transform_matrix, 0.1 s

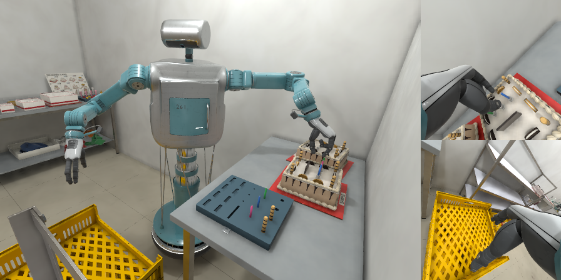R 325 -465 34, 0 0 -100, 100 0 0, 96, tips 15 -12 123, 21 106 124, 4 106 125. L 488 484 166, 1 0 -100, -77 -63 -1, 12, tips 15 -28 124, 16 -66 125, 7 -44 74. Base. Camera 1135 -107 506, -90 20 -38, 19 98 5
right matrix: 0.000 1.000 -0.001 0.325 1.000 0.000 -0.002 -0.465 -0.002 -0.001 -1.000 0.034; gripper: 0.096; thumb: 0.015 -0.012 0.123; index: 0.021 0.106 0.124; middle: 0.004 0.106 0.125
left matrix: 0.632 -0.775 0.005 0.488 -0.775 -0.632 0.004 0.484 0.000 -0.007 -1.000 0.166; gripper: 0.012; thumb: 0.015 -0.028 0.124; index: 0.016 -0.066 0.125; middle: 0.007 -0.044 0.074
base: 0.000 0.000 0.000

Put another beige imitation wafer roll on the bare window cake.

right matrix: 0.000 1.000 0.000 0.325 1.000 0.000 -0.001 -0.465 -0.001 0.000 -1.000 0.034
left matrix: 0.646 -0.763 0.002 0.517 -0.763 -0.646 -0.004 0.438 0.004 0.001 -1.000 0.163; index: 0.015 -0.066 0.125
